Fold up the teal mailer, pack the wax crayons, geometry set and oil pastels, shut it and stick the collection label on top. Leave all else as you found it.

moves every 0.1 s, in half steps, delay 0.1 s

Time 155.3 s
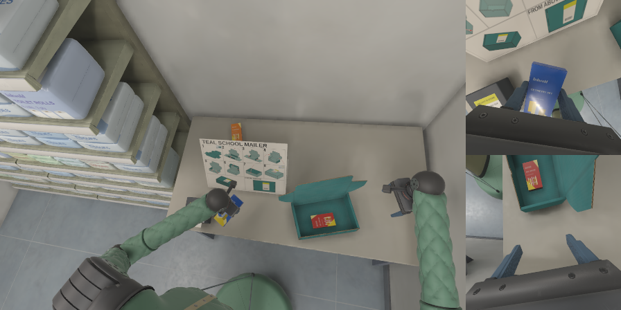C563 R599782317478598500489497599087e594748193 L447797323505599513568506427057e328772269

L622510424501566504500
L623510428499564504500
L628508442499554504500
L633508460497542503500
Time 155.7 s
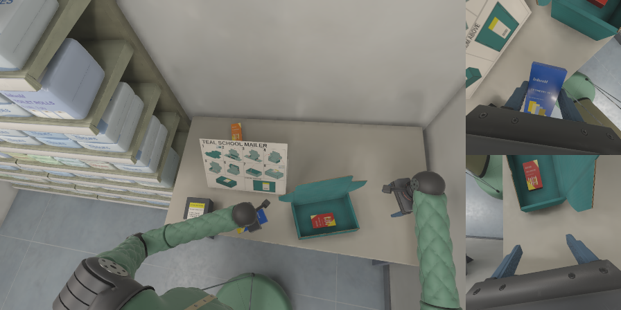C563 R599782317478598500489497599087e594748193 L472799309507599511528508405057e345776281

L635508483497526503500
L639506501497514503500
L636504512497506503500
L638502517496502501500
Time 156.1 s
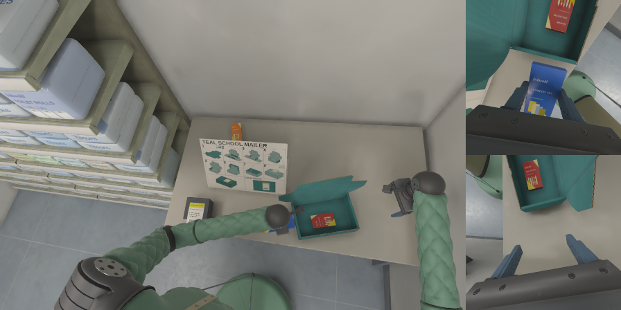C563 R600782317478598500489497599087e594748193 L502802306505600508512507401057e374781288

L635502520496500501500
L632506519498500501500
L630516519497500503500
L614534517496500505500
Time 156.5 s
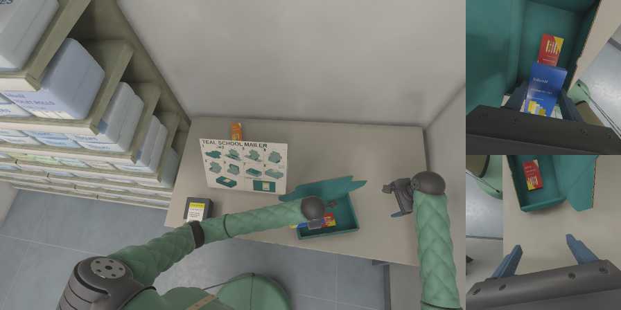C563 R600782317478598500489497599087e594748193 L530804310503600505511504401057e404780292

L584568513493500511500
L542596505492500514500
L514594502495500509500
L500572500499500504500
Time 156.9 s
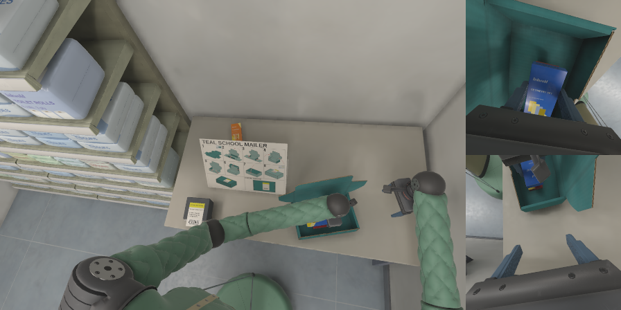C563 R600782317478598500489497599087e594748193 L546820313494600499511500401057e424777292

L494540500
hold
hold
hold
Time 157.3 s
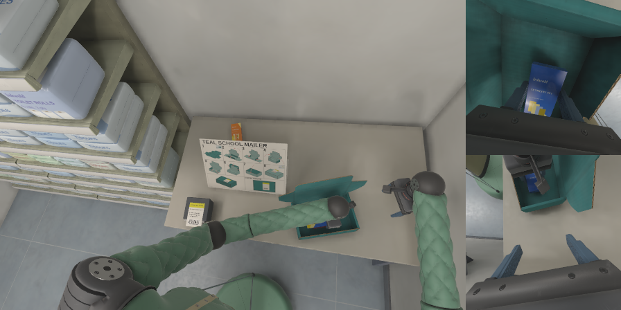C563 R599782317478598500489497599087e594748193 L546827313493600499511500401058e425777291

L498502499500500500531
L498500499
hold
hold
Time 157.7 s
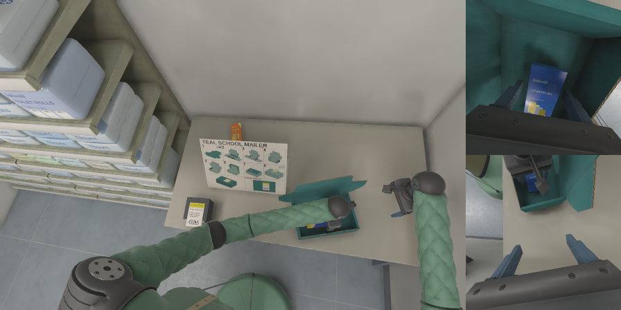C563 R600782317478598500489497599087e594748193 L547828313492600499511500401087e426777291

hold
hold
L496486499
L498442499
L496396499501498498500
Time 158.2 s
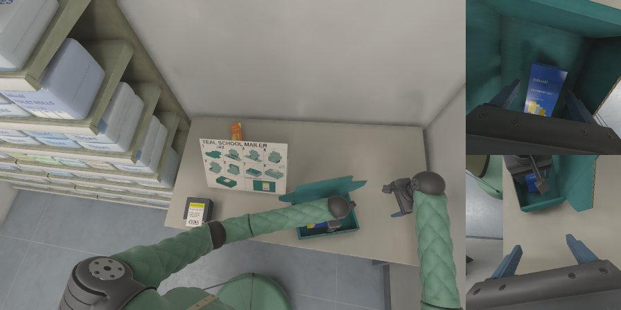C563 R599782317478598500489497599087e594748193 L546827313493600499511500401089e425777291

L480378490502496494500
L458386478503492490500
L432402467506486487500
L412418457507484483500
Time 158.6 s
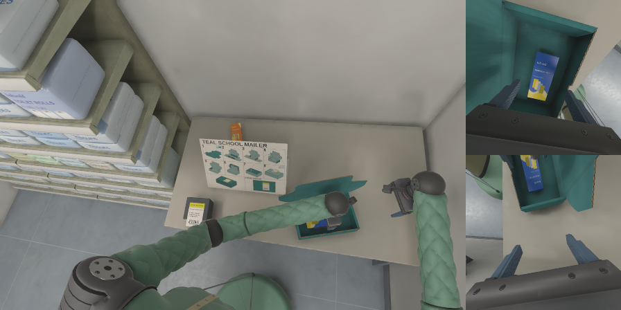C563 R600782317478598500489497599087e594748193 L544807312496600500513501401089e422777292

L401428452508482479500
L408436456505482481500
L440458471503488488500
hold
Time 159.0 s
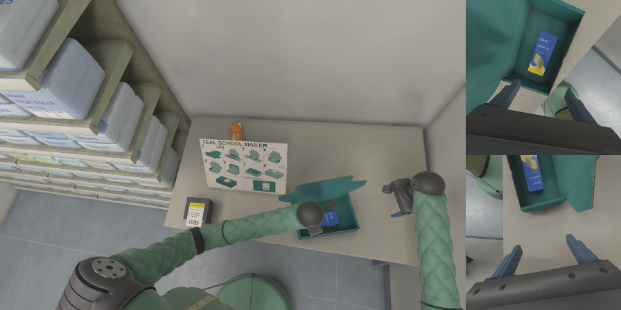C563 R599782317478598500489497599087e594748193 L525789302511599506527503404089e403783285

hold
L500500500
hold
hold
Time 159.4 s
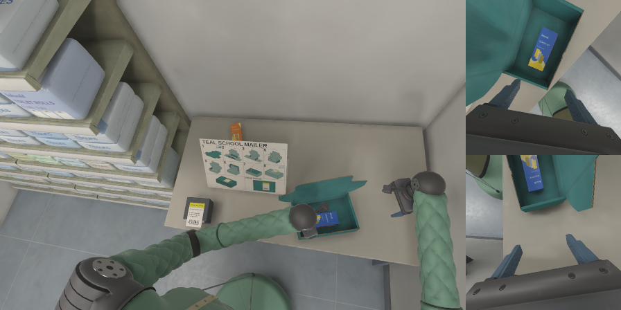C563 R600782317478598500489497599087e594748193 L522787301512599507528503404089e401784284

L492496498
L492498498
L494498498
hold
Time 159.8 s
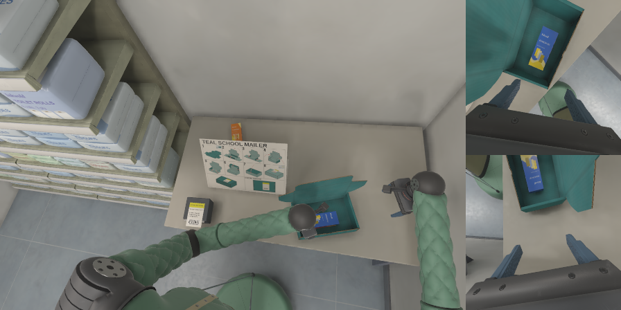C563 R599782317478598500489497599087e594748193 L521787300512599507528503404089e400784284

hold
hold
Le498488537
Le491476570
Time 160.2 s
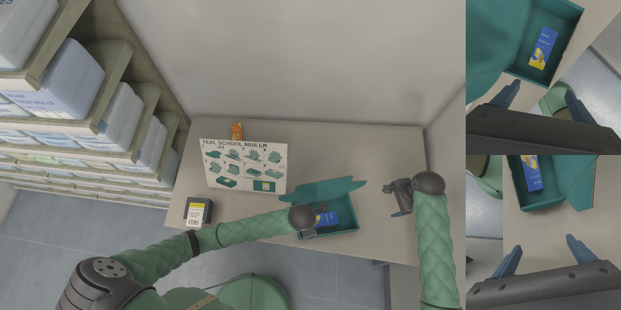C563 R600782317478598500489497599087e594748193 L521787300512599507528503404089e400784284

Le490468582
Le492466581
Le494462581
Le497460580
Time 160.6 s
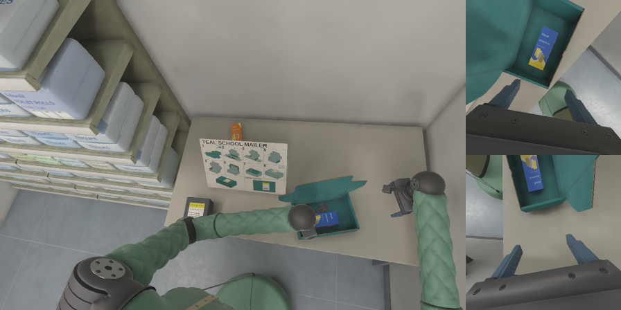C563 R599782317478598500489497599087e594748193 L521787300512599507529503404089e397778299

Le499456579
Le500454577
Le502450575
Le505448574
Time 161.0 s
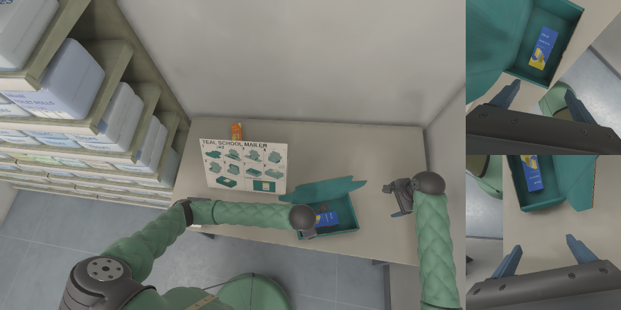C563 R599782317478598500489497599087e594749193 L521787300512599507529504404089e396769315

Le505446572
Le508444569
Le511440567
Le514440564
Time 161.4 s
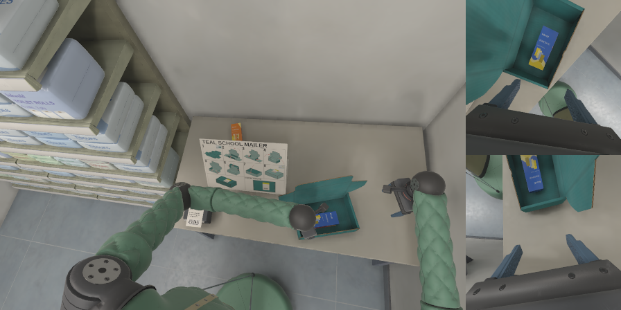C563 R599782317478598500489497599087e594748193 L521787300512599507529503404089e396758329

Le515440560
Le515438558
Le518436555
Le521434551
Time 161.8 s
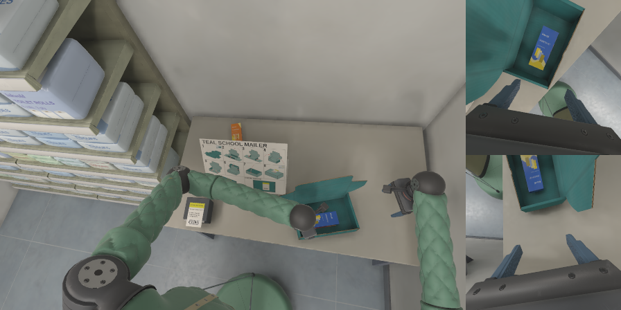C563 R599782317478598500489497599087e594748193 L521787301512599507529503404089e398745342

Le524432550
Le524430548
Le527430547
Le530428543
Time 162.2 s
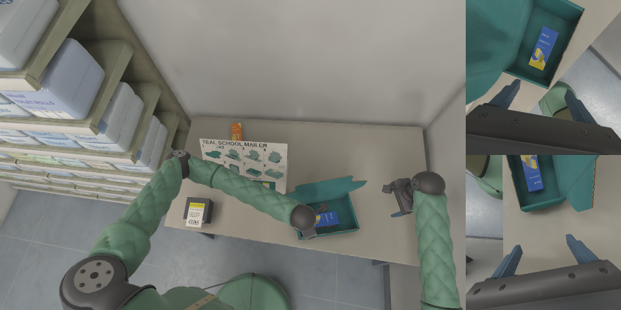C563 R599782317478598500489497599087e594748193 L521787300512599507529503404089e402732353

L496496499500500500500e531428539
Le532426534
Le533426532
Le536426528
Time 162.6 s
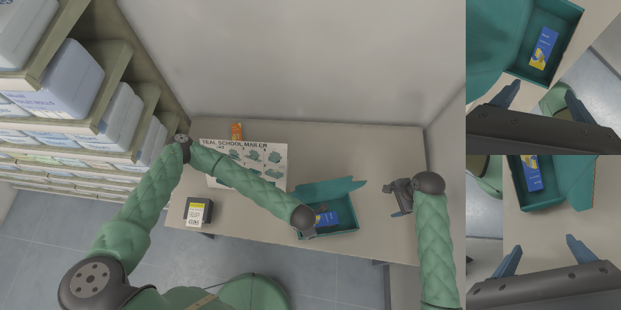C563 R599782317478598500489497599087e594748193 L521787301512599507529504404089e408716361

Le539426525
Le540424521
L499498498e545422518
Le545420517
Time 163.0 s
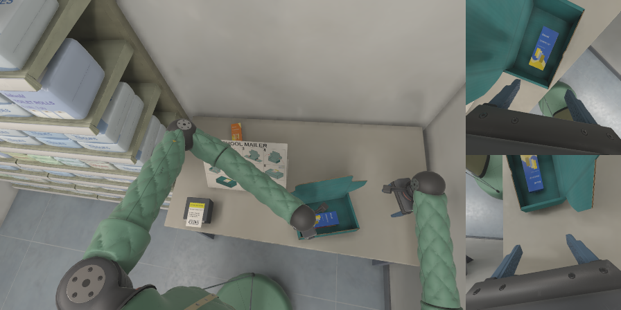C563 R599782317478598500489497599087e594748193 L521787301512599507529504404089e415700367

Le544424512
Le535440508
L496496501
hold
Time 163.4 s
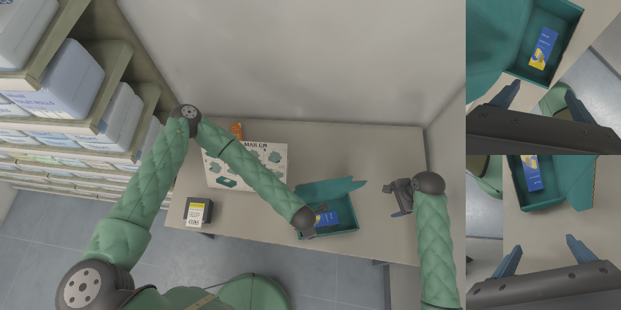C563 R600782317478598500489497599087e594749193 L521787300512599507529503404089e424685370

hold
hold
hold
L499498498e511492499
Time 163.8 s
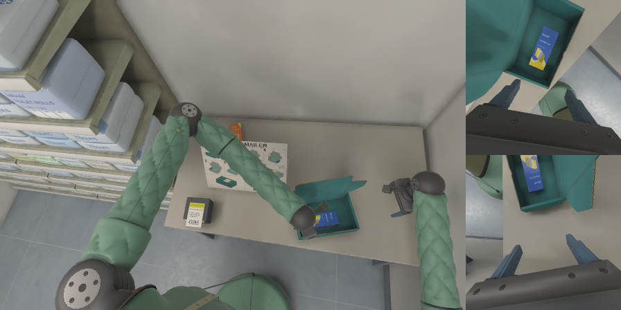C563 R599782317478598500489497599087e594749193 L521787301512599507529503404089e424684370

Le527460501
Le542440499
Le549430497
Le552426493
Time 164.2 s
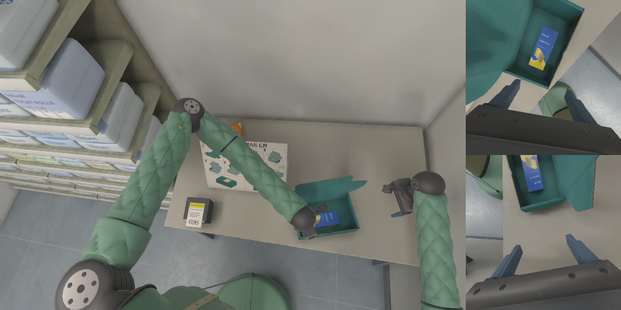C563 R600782317478598500489497599087e594748193 L521787301512599507529503404089e429677370

L496496499e550426491
Le556428484
Le554430484
Le556432478
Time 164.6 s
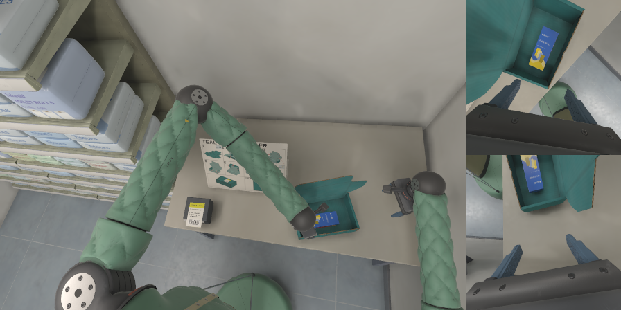C563 R599782317478598500489497599087e594748193 L521787300512599507529503404089e439661368

Le554436475
Le541454480
hold
hold
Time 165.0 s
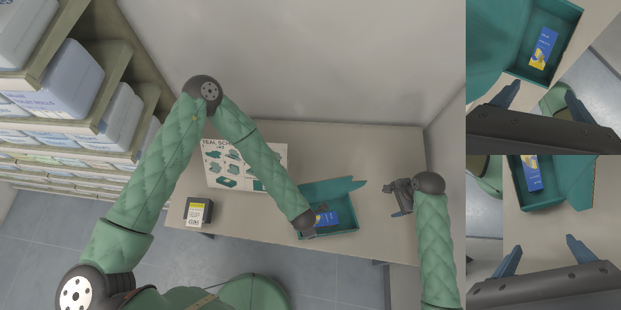C563 R599782317478598500489497599087e594748193 L521787300512599507529503404089e449648364

hold
hold
hold
L466458518498490501500
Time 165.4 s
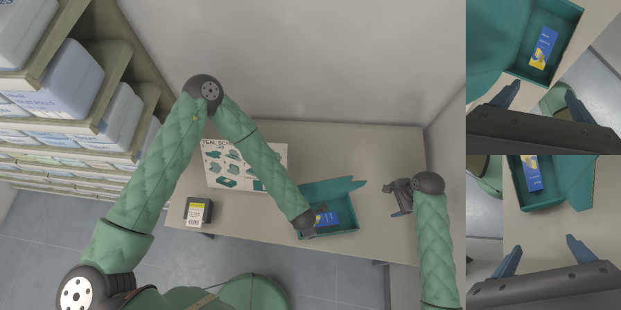C563 R599782317478598500489497599087e594749193 L521787301512599507529503404089e449648364

L432420537497480503500e425434525
L413400551497476503500e401412529
L415404552496476505500e396422523
L426414567495472505500e389432519
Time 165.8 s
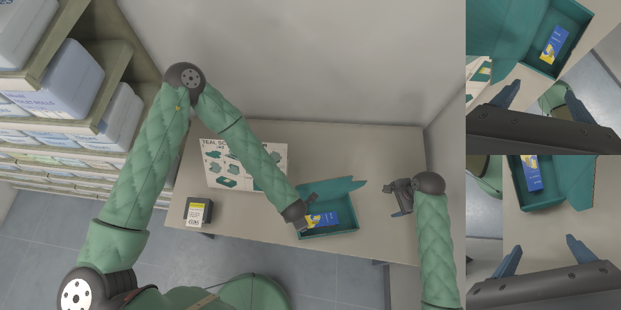C563 R600782317478598500489497599087e594749193 L511774307510599506539502408089e436636368

L435426586495468503500e386440514
L454446606498468501500
L471462621498468501500
L482478626498468499500e386548521
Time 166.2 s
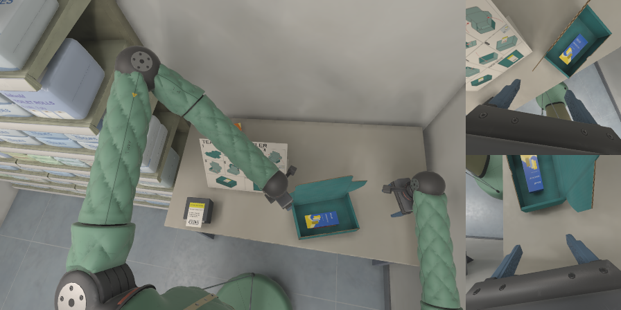C563 R599782317478598500489497599087e594748193 L498759325507600505558500419089e411623371

L487484629500466500500e368604528
L483490630500466500500e389602519
L485488631501468498500e432550506
L489488632501468498500e460522502
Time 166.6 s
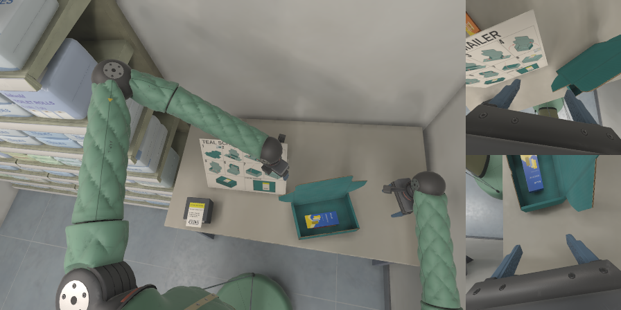C563 R599782317478598500489497599087e594749193 L495756352505600505576499435089e386636375

L492490626501468498500e481516501
L489496625499468498500e489518501
L482502628498468499500e493524502
L474512624498468499500e497532503
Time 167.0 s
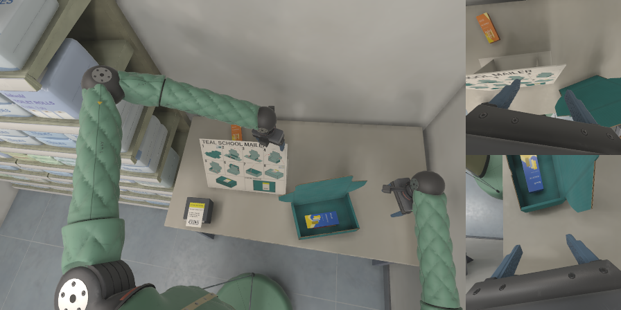C563 R599782317478598500489497599087e594748193 L493754380506600505589497455089e378638375

L468520624498468499500e507532504
L463530620498470499500
L459534619498470499500
L446544607496470501500e511552505
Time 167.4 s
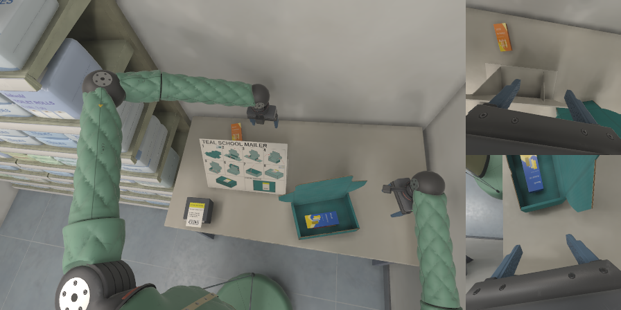C563 R599782317478598500489497599087e594749193 L487759406504600504597497476089e375643375

L435552594496474501500e509552505
Re495500517 L419562575498478501500e498554501
L412568557499482502500e490556499
Re501514521 L405576543498486501500e484560498
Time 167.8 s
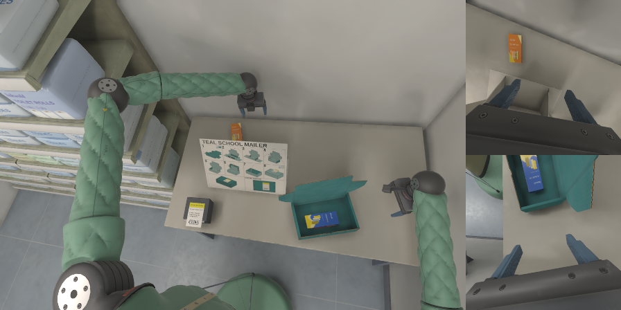C563 R599782317478598500489497599087e593747192 L474770427503600501600497495089e372652375

L407574537498488499500e485554496
L408586535498492501500e495566496
L417590531495494503500e509570496
L432588527495496503500e519574497
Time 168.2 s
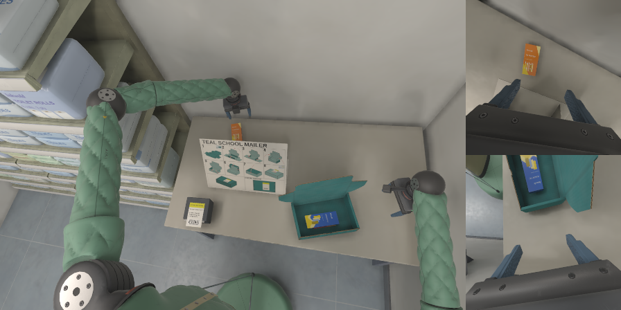C563 R599781317478598500489497599087e594748192 L456785435502600499600498504089e365662374

L448572525496500501500e529568500
L465554515498500501500
L477532508499500502500
L489512501
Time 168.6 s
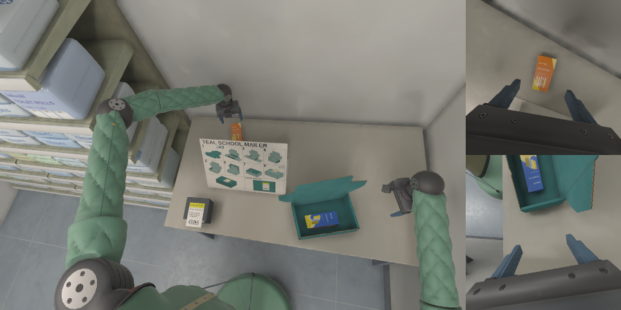C563 R599782318478598500489497599087e594749193 L442804442501600495600499506089e366673373

L494500498
hold
L499496498500500500500
hold
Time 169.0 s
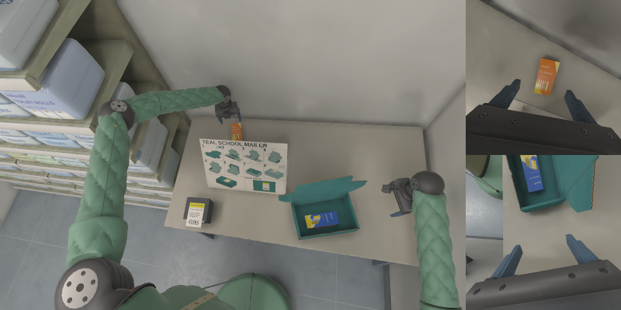C563 R599782317478598500489497599087e594749192 L440806442501600495600500506089e366674373

hold
hold
hold
L503494497
L505494495
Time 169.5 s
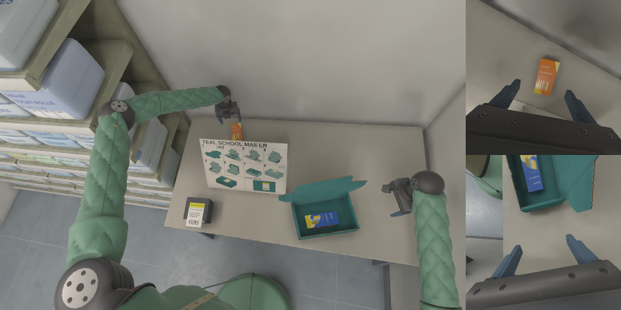C563 R599782317478598500489497599087e594749193 L440806442501600495600500506089e366675373

hold
hold
L501504498
L506540500
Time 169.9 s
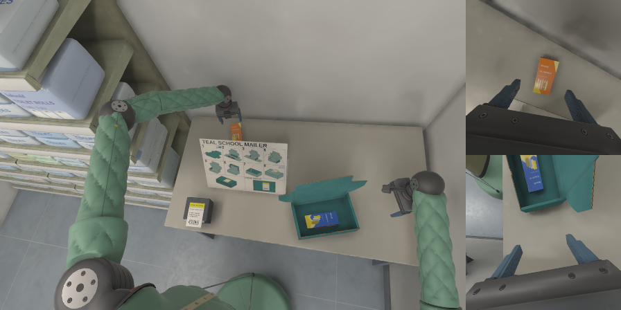C563 R599782317478598500489497599087e594749192 L441806442501600495600500506089e367675373

L510578501500498500500e569574498
L510592501e576584494
L508580500502498501500e567578489
L504568495e557572489
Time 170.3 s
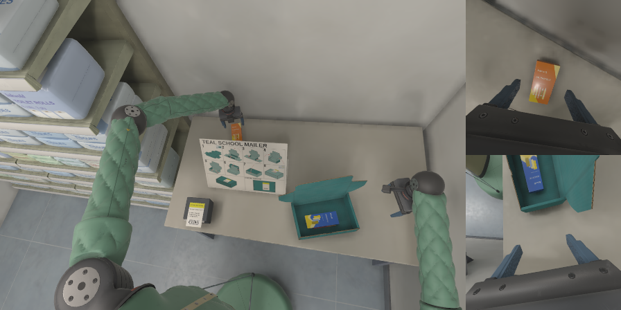C563 R599782317478598500489497599087e594749193 L443819443501600494600500507089e374684372

L500554492
L497528495
L499506498
hold
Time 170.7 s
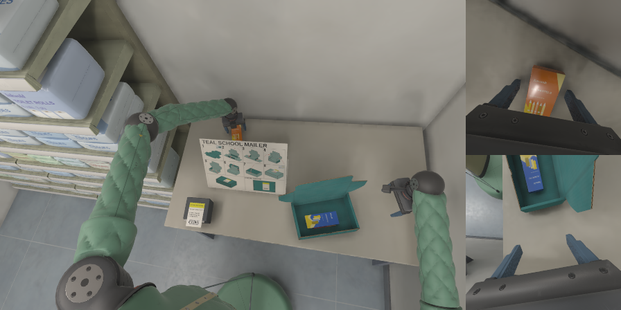C563 R599782317478598500489497599087e594749192 L443832443500600495600500507089e380693371

hold
L501498496500500500460
L501496496500500500460
L499496498500500500460
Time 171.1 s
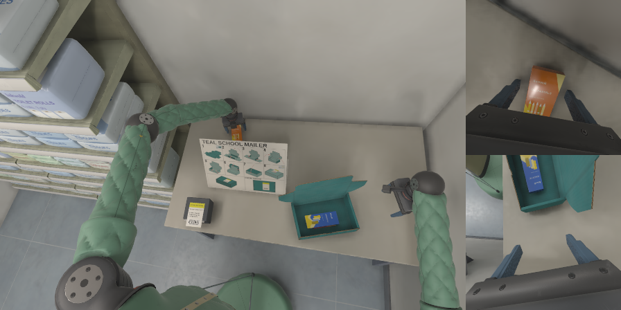C563 R599782317478598500489497599087e594749192 L443832443501600495600500507089e380694371

L499494498500500500460
L499496498500500500460
L499496498500500500490
L499496498500500500490
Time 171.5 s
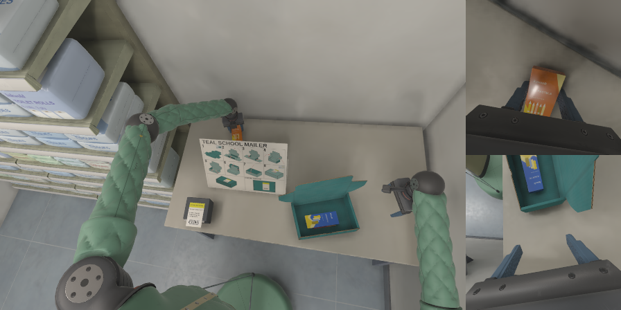C563 R599782317478598500489497599087e594749192 L443832443501600495600500507056e380694371

L499496498502500501490
L503486497
L515444492
L530398488500504500500e500444515
